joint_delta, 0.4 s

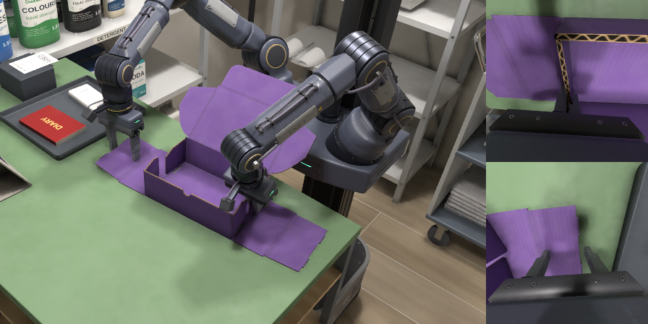R joints 20 43 26 75 -36 70 10, 561 -261 15, 0 8 -100, 8 -99 -8, 67. L joints -18 50 -11 71 -6 84 19, 494 109 19, -36 -2 -93, 6 -100 0, 3. Torso joints 461. Base. Camera 1268 600 881, -64 -44 -63, -62 78 8

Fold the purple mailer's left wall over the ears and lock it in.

R495505515509495500522499 L504509501496505505501499 T498 B500500500
